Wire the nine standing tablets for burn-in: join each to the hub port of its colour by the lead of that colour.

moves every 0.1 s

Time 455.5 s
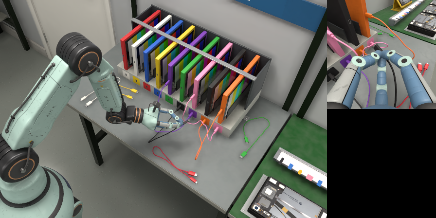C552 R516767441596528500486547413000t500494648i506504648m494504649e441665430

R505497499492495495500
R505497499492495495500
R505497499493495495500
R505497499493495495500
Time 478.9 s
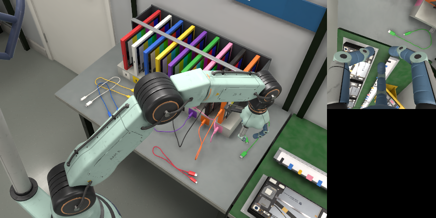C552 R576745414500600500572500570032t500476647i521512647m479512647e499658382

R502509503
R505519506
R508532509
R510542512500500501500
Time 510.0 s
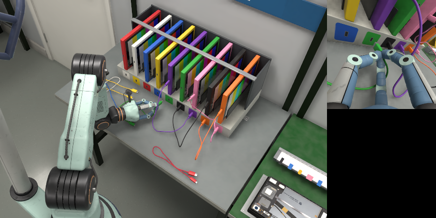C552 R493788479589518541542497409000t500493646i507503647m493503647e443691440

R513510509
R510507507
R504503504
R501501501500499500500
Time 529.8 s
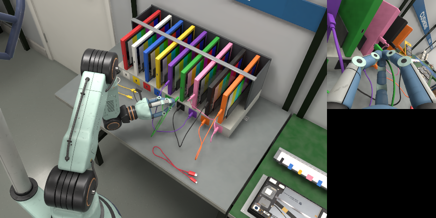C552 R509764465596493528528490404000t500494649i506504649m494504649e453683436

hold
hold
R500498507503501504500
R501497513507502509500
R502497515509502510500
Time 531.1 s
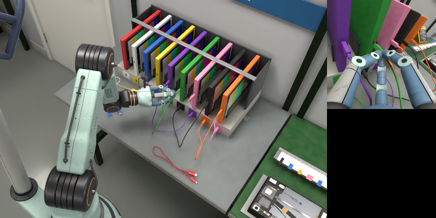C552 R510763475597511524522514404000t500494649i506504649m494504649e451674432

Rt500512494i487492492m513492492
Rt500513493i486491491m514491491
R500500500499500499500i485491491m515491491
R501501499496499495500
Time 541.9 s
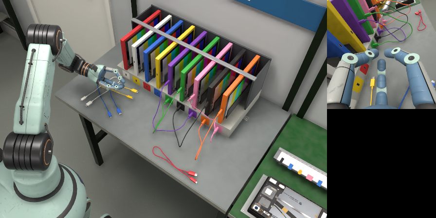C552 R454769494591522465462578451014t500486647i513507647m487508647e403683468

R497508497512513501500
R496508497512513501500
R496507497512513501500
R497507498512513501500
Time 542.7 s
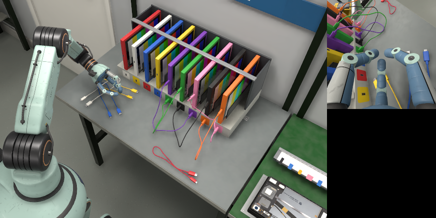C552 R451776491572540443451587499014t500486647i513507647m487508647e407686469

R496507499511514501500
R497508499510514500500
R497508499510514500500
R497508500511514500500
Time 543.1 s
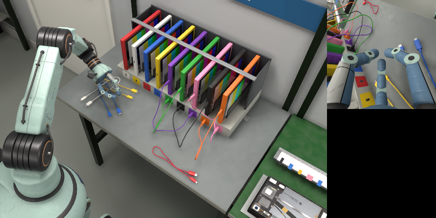C552 R448780491559550436453585524014t500486647i513507647m487508647e410687469

R497508500511514501500
R497508500510515501500
R496508500510515500500
R496508501509515500500
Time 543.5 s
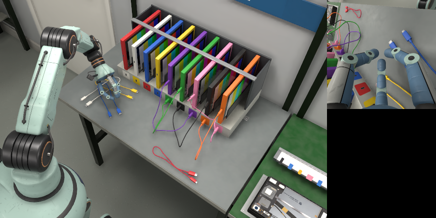C552 R446784491544560434461579546014t500486647i513507647m487508647e413687468

R497507501509515500500
R498506501507511500500
R498506500505508500500
R499513499
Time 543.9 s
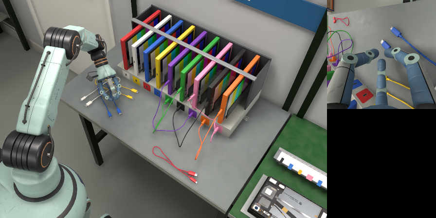C552 R445787491533567434470574560014t500486647i513507647m487508647e416687468

R500520499501501501500
R501519499
R501513500
R500506500
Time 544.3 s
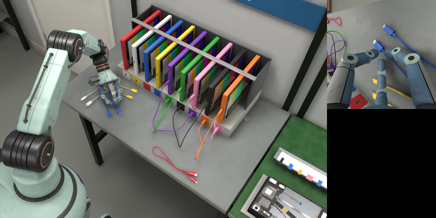C552 R445794491531568434470573561014t500486647i513507647m487508647e417692469

hold
hold
R500500500
hold
R501501498
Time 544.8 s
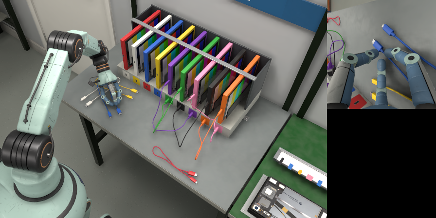C552 R445795490532568434470573561014t500486647i513507647m487508647e417692470

R502501496500499500500
R503500495
R503500495500499500500
R503501495500498500500
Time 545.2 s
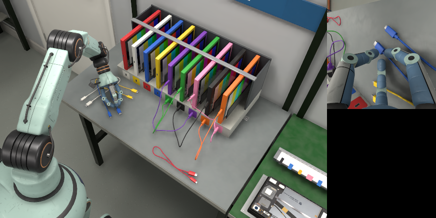C552 R446795488533568435469573561014t500486647i513507647m487508647e418691469

R502501495
R502502495
R502503497
R502504498
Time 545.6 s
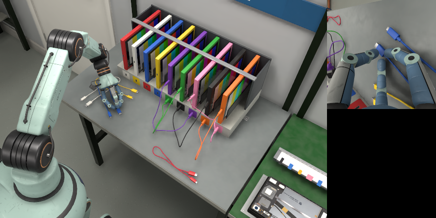C552 R447796487533568435469573561014t500486647i513507647m487508647e418690469

R501504498
R500504498
R500503499
R500502500
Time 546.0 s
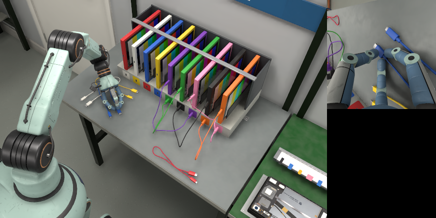C552 R447797486533568435469573561013t500486647i513507647m487507647e418691469

R500502500
R500503500i499501500
R500504500m500501500
R501499500
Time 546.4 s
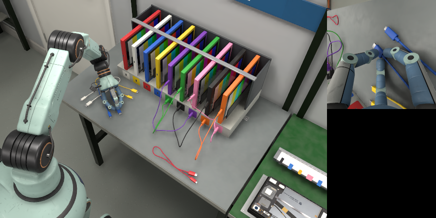C552 R447798486533568435469573561012t500486647i513505646m487505646e418691469

R501499499
Ri500503500
Ri501501500
R500500500
Ri501502501
Rt500505500i497499501m504499501
R499502501i497498501
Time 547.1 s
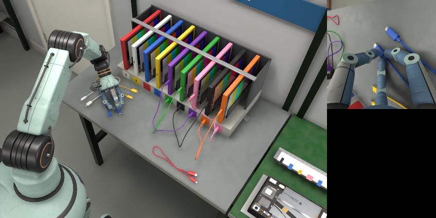C552 R447798486533568435469573561011t500486647i512507646m488507647e418691469

Rt500506500i496498500m504498500
R499502500500500499500t500506500i495498500m505498500
R500502500t500505500i495498500m505498500
Rt500506500i495498500m505498500
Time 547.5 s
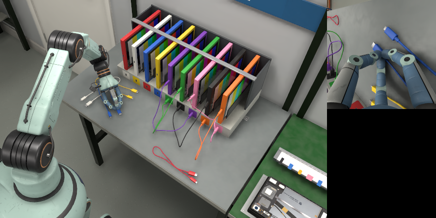C552 R447798486534568435469573561001t500493648i508503647m492503647e418691469

R500502500t500503499i497500499m503500499
Rt500509495i490496494m510496494
Rt500510495i489496494m511496494
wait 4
R500499500
R500496500
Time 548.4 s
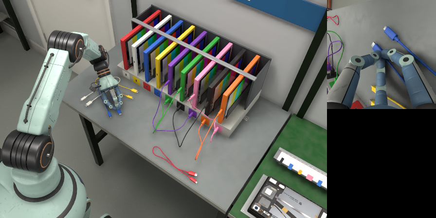C552 R447798486534568435469574560000t500494648i508503648m492503648e418691469

R500492500
R500487500
R500483500
R500482500
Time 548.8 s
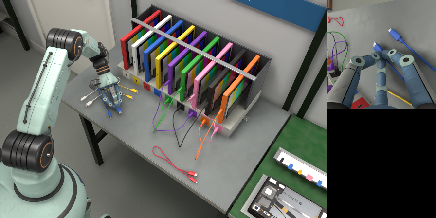C552 R447793486534568435469573561000t500495648i507504648m493504648e418687468

R500488500
hold
hold
hold
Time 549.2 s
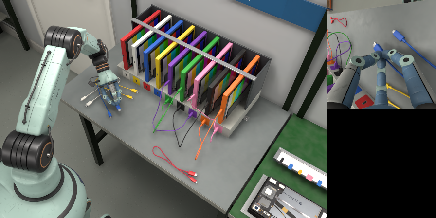C552 R447790486534568435469573561000t500495648i507504648m493504648e418685467

R500496500
R500493500
R502494500499496500500
R505496500498491501500
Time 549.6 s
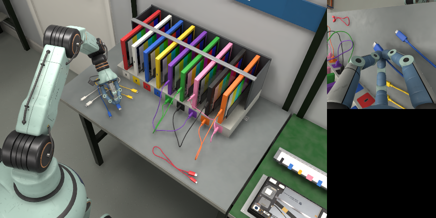C552 R448788486536567436467574558000t500495648i507504648m493504648e417684466

R507497501496487501500
R508496502495484500500
R508496502495483500500
R509496502495483501500
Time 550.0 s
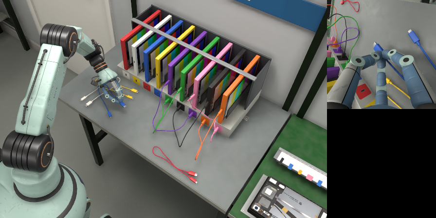C552 R452786487550564441454577544000t500495648i507504648m493504648e415682466

R509497501494482501500
R509497501493483500500
R509496502493483500500
R509496502493483500500
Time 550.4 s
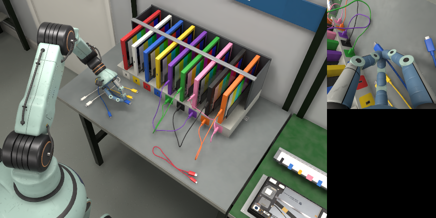C552 R456784488564559450444580522000t500495648i507504648m493504648e413680465

R509496501492484500500
R509497501491484500500
R508497501491484500500
R508497501491484500500
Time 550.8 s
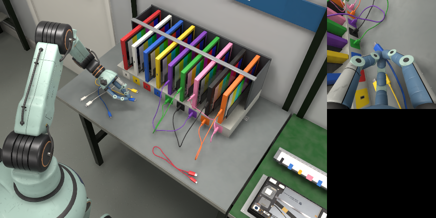C552 R460782489574553459441581498000t500495648i507504648m493504648e412678465

R507497501490485500500
R507497501489486499500
R507497500489486499500
R507498500489486499500
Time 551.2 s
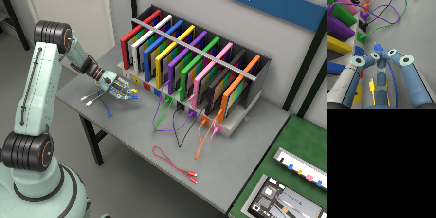C552 R464781490583547468445579472000t500495648i507504648m493504648e412677465

R507497500488486499500
R506497500487487498500
R506497500487487498500
R506498500488488498500
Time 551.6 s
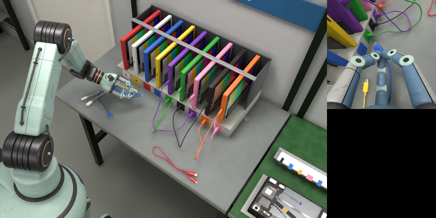C552 R467780490589540478455572447000t500495648i507504648m493504648e411677465

R506498499487488498500
R506499499487488497500
R506499499487488497500
R505499500486488497500
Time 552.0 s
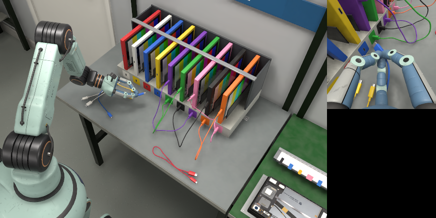C552 R470779490594532487469561427000t500495648i507504648m493504648e412678465

R505500500486489497500
R506501499486489497500
R506501499486489497500
R505501499486489497500
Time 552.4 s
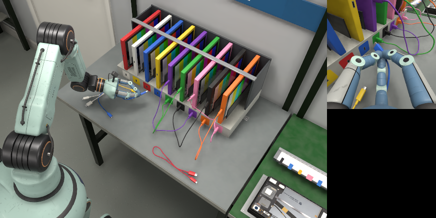C552 R472779490596527497485544412000t500495648i507504648m493504648e413680465

R505502499486488496500
R505503499486488496500
R505505499487489497500
R505506499487490496500
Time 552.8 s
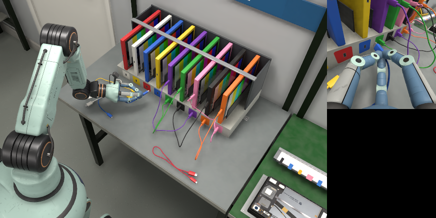C552 R474780490597522508503525403000t500495648i507504648m493504648e415681466

R505507499486490496500
R504508499486489496500
R504509499486489496500
R505510499486489496500
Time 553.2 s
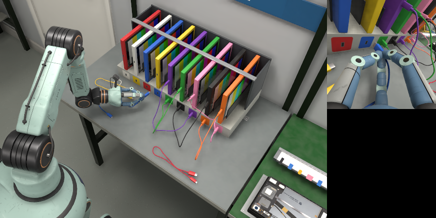C552 R476784490596519520519504402000t500495648i507504648m493504648e418686467

R505509499489491496500
R504509500492493497500
R509511505
R514513509
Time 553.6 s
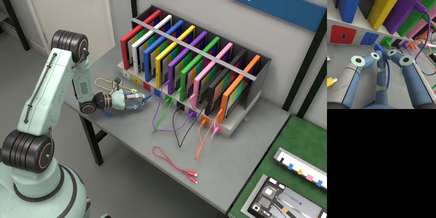C552 R479788492595518526527493404000t500495648i507504648m493504648e422690468

R514511509499500500500
R509507507
R504503503
hold
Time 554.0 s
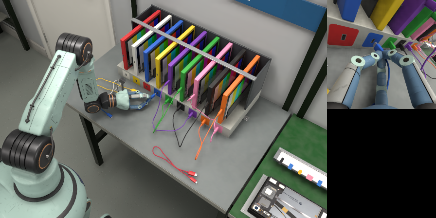C552 R483791494595518525527492404000t500495648i507504648m493504648e425694468

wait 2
R502501501501499500500
R503502503
R503502503500499501500
R503501503500499501500
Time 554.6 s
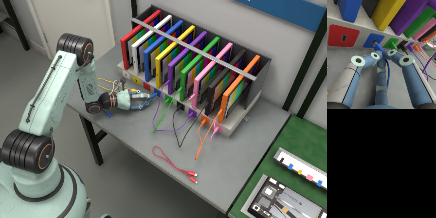C552 R483792495595518527528493404000t500495648i507504648m493504648e426694468

R502500502
R502500502
hold
R501500501
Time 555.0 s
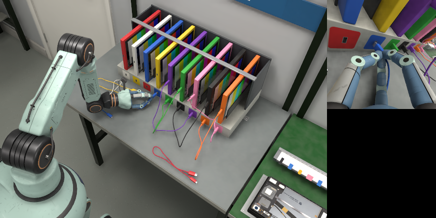C552 R484792496594519527529493404000t500495648i507504648m493504648e426694468

R501499501
R503498501
R503498501
R502499502
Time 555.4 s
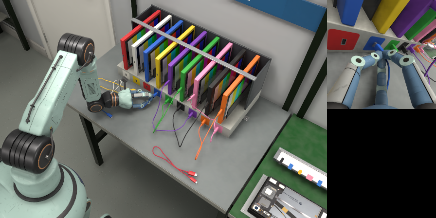C552 R485791496594519527529493404000t500495648i507505648m493505648e427694467

R502500503500500499500
R502501503499499499500
R502502503498499499500
R502503504497499498500
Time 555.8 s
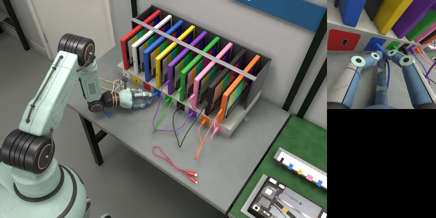C552 R486792497595518527529491405000t500495647i507505648m493505648e427694468

R503503504
R504503505498499499500
R504503505m510493494
R504502505499500500500
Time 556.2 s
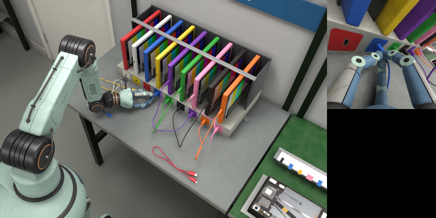C552 R486792498595517527529488405000t500496647i507506648m492505648e427696468

hold
Rm511493494
hold
hold
hold
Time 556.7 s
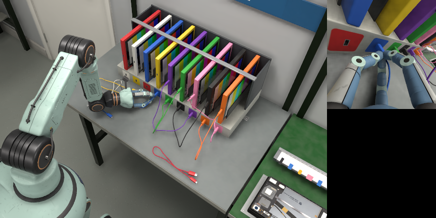C552 R486793498595517526529488405000t500496647i507506648m492506648e427696468

R504501504
hold
hold
R502501502
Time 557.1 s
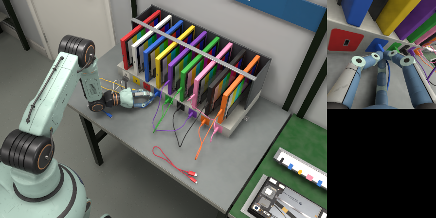C552 R486793498595517526529488405000t500496647i506506648m492505648e427696468

R501501501
R500501500
R500501499
R499501498
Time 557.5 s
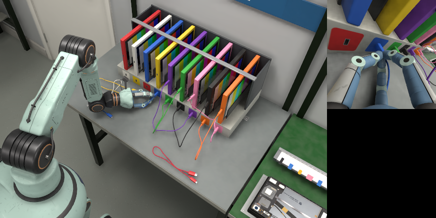C552 R486793498595517527529488405000t500496647i507505648m492504648e427696468

R498501497
hold
hold
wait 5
R499499499t500505497i493495496m508496495
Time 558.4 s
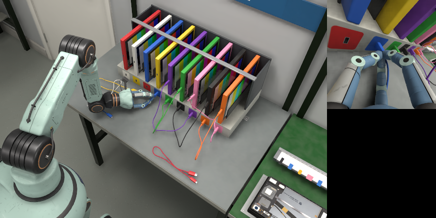C552 R486793498595517527529488405000t500495648i507505647m493504648e427696468

R498498499t500497498i500499497m501500497
R496497500t500489499i507503499m494504499
R493496501t500488499i509505499m492506499
R488495501i508505501m492507500
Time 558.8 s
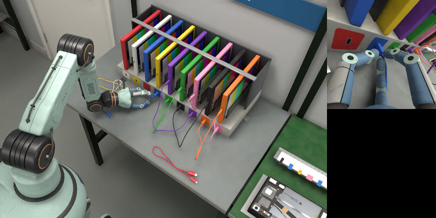C552 R484792498595517527529488405014t500484646i513507646m487506646e426695468

R483493501m493506500
R479487501
R479482500
R486487500m498502500
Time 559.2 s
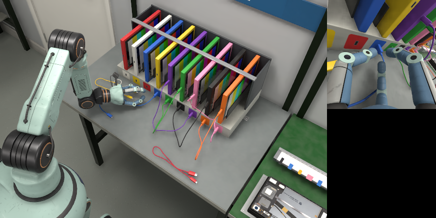C552 R475786498595517527530488405022t500482646i516509647m482511646e419690468

Rm501499500
Rm502498500
Rm503498500
R500499500t500504500i495497500m504497500
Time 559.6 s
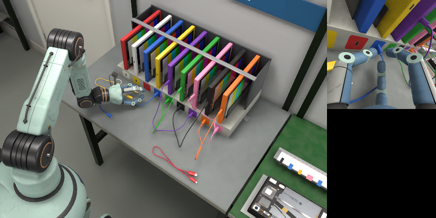C552 R475785498595517527529488405021t500482646i516509647m483510646e418689468

R498495500502502501500m504498500
R496491500505504502500t500505500m504498500
R494489500509507503500t500505500i497498500m504498500
R493488501513510504500m504498500
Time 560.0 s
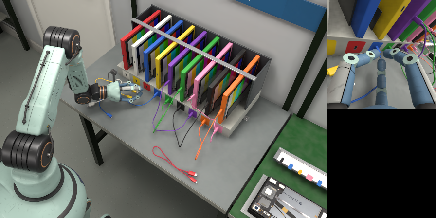C552 R473782498596518521522498402010t500488646i511506647m488507647e416686467

R493489502514511504500t500503499i495497498m504497498
R494491502515511503500t500501500i499499500m502499500
R494495502515511503500
R495497503514511503500t500499501m500500501
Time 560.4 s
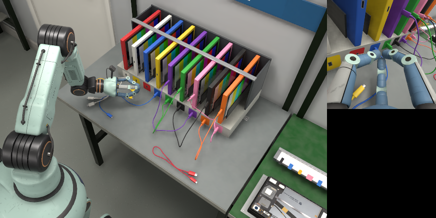C552 R471778498598520509505521402005t500489646i509505647m490506646e412683467

R494499503514511503500
R494501503514510503500
R494501503515510503500
R495502503515511503500
